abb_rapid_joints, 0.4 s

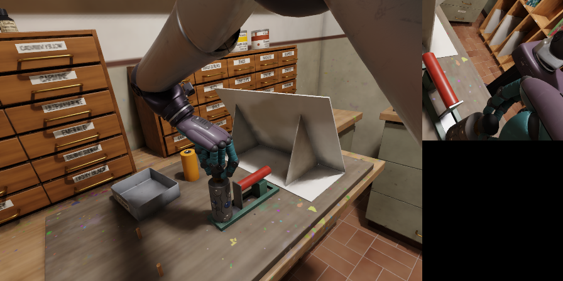R joints -37 42 -40 74 7 104 147, 494 57 1023, 0 0 -100, -86 -51 0, 22, tips 16 27 124, 24 65 125, 7 64 125, -10 40 62, -21 39 56. Torso joints 657. Base. Camera 164 295 1266, 76 -53 -38, -61 -79 -11
MoveAbsJ [-37.3,42.2,-39.8,73.7,6.6,104.4,146.8], vmax, fine, tool0;
g_MoveTo 22.0;
Set_thumb [15.7,27.4,123.8];
Set_index [24.2,64.6,125.3];
Set_middle [6.7,64.2,124.7];
Set_ring [-9.7,40.1,62.3];
Set_little [-20.7,39.4,56.2];
Set_torso [657.4];
Set_base [0.0,0.0,0.0];

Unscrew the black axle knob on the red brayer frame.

MoveAbsJ [-47.1,29.6,-35.3,90.9,-17.8,79.1,116.8], vmax, fine, tool0;
g_MoveTo 7.4;
Set_thumb [17.1,43.2,119.9];
Set_index [22.8,54.7,123.3];
Set_middle [5.7,56.0,122.6];
Set_ring [-9.6,41.1,57.5];
Set_little [-20.8,39.9,52.9];
